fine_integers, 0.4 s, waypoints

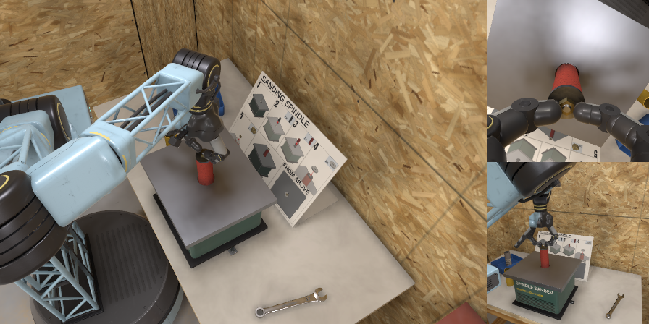R 427 -137 321, 0 0 -100, -50 87 0, 12, tips 0 -19 158, 30 125 157, 0 16 160, -30 125 157. Camera 265 -768 1183, 23 53 -81, 93 -37 2
42715,-13698,32130,8145,-30304,0,1173,0,-1898,15786,3034,12488,15678,0,1605,15983,-3034,12466,15692

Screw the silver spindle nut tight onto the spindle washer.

42828,-13555,32065,56,-31374,-22,0,0,-1686,15600,3034,12188,15928,0,1070,15747,-3034,12115,15992
